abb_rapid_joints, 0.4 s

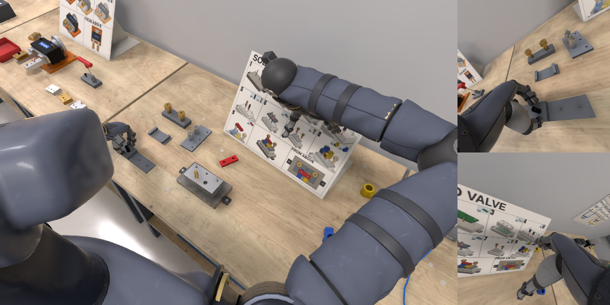R joints 113 42 -108 106 -106 103 -61, 543 -255 252, 0 0 -100, 50 -87 0, 96, tips 15 -12 123, 21 106 124, 4 106 125, -13 107 122, -28 104 102. L joints 83 67 -108 110 43 -44 61, 531 311 36, 0 0 -100, -100 8 0, 30, tips 15 -24 124, 24 -69 125, 6 -69 125, -10 -40 66, -21 -39 59. Torso joints 757. Base. Camera 22 -191 799, 59 16 -79, 23 -97 -3
T_ROB_R: MoveAbsJ [113.4,42.2,-107.6,106.3,-106.0,102.6,-61.2], vmax, fine, tool0;
T_ROB_R: g_MoveTo 96.0;
T_ROB_R: Set_thumb [15.0,-12.0,123.1];
T_ROB_R: Set_index [21.1,105.6,124.2];
T_ROB_R: Set_middle [4.0,106.2,125.3];
T_ROB_R: Set_ring [-12.5,106.7,121.6];
T_ROB_R: Set_little [-28.1,104.4,102.2];
T_ROB_L: MoveAbsJ [82.8,67.3,-108.3,109.8,43.4,-43.6,61.4], vmax, fine, tool0;
T_ROB_L: g_MoveTo 29.8;
T_ROB_L: Set_thumb [14.9,-24.4,124.3];
T_ROB_L: Set_index [23.9,-69.2,125.1];
T_ROB_L: Set_middle [6.3,-69.3,125.5];
T_ROB_L: Set_ring [-9.6,-40.5,65.8];
T_ROB_L: Set_little [-21.3,-38.6,59.1];
Set_torso [757.3];
Set_base [0.0,0.0,0.0];

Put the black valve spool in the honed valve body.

T_ROB_L: MoveAbsJ [82.3,67.2,-108.2,109.8,42.7,-43.4,62.0], vmax, fine, tool0;
T_ROB_L: g_MoveTo 23.1;
T_ROB_L: Set_thumb [14.9,-29.4,124.3];
T_ROB_L: Set_index [23.9,-65.2,125.1];
T_ROB_L: Set_middle [6.3,-64.3,125.5];
T_ROB_L: Set_ring [-9.7,-40.5,65.9];
T_ROB_L: Set_little [-20.6,-38.8,58.5];
